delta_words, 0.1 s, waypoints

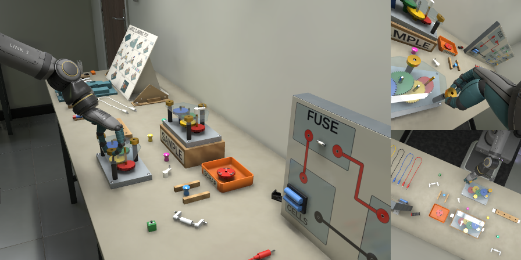R -215 420 845, -1 100 0, 94 1 -34, 18, tips 13 22 105, 18 54 105, 3 52 105. Base. Camera 1321, 0 40 92, 100 1 0

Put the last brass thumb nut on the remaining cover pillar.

R right 1 down 3 close 14t502516495i499490497m500496498 B500500500
